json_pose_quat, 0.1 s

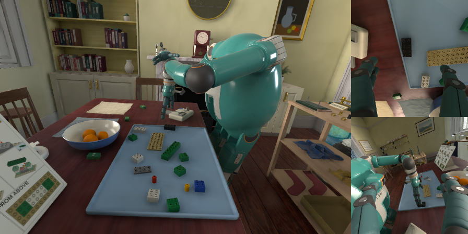R 352 -217 376, 8 99 -11, 95 -11 -28, 126, tips 0 -75 146, 12 74 147, -12 74 147. L 374 3 121, 4 -8 -100, 43 90 -6, 126, tips 0 75 145, 12 -74 147, -12 -74 147. Base. Camera 526 843 427, -22 -90 -37, -98 21 5
{"right": {"position": [0.352, -0.217, 0.376], "rotation": [0.518, -0.614, -0.422, -0.420], "gripper": 0.126, "thumb": [0.000, -0.075, 0.146], "index": [0.012, 0.074, 0.147], "middle": [-0.012, 0.074, 0.147]}, "left": {"position": [0.374, 0.003, 0.121], "rotation": [0.027, 0.218, 0.975, -0.037], "gripper": 0.126, "thumb": [0.000, 0.075, 0.145], "index": [0.012, -0.074, 0.147], "middle": [-0.012, -0.074, 0.147]}, "base": [0.000, 0.000, 0.000]}

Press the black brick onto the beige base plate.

{"right": {"position": [0.352, -0.217, 0.375], "rotation": [0.518, -0.614, -0.421, -0.420]}, "left": {"position": [0.362, -0.004, 0.111], "rotation": [0.014, 0.201, 0.979, -0.019]}}
